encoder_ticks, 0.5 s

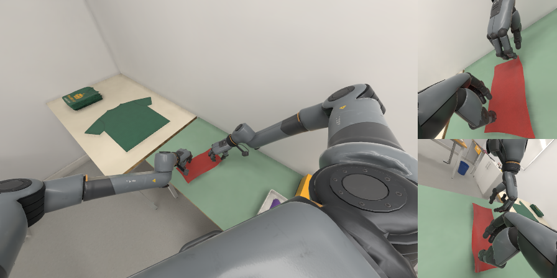R joints 64 72 -115 95 -8 19 63, 476 -223 77, 3 1 -100, 30 95 2, 26, tips 17 26 124, 25 68 124, 6 68 124, -13 40 67. L joints 63 36 -103 96 18 -35 74, 509 -49 73, 2 1 -100, -73 68 -1, 25, tips 17 -26 123, 25 -67 125, 6 -68 124, -13 -41 66. Torso joints 770. Base. Camera 121 -28 739, 59 -23 -78, -36 -93 0
2777,2868,735,3125,1958,2259,2764,26,17,26,124,25,68,124,6,68,124,-13,40,67,2763,2456,878,3137,2248,1649,2886,25,17,-26,123,25,-67,125,6,-68,124,-13,-41,66,770,0,0,2048

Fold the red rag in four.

2839,2730,678,3003,1885,2414,2722,26,17,26,123,25,68,124,6,68,124,-13,41,66,2939,2327,686,2956,2491,1968,2698,26,17,-26,123,25,-67,125,6,-68,124,-13,-40,66,770,0,0,2048
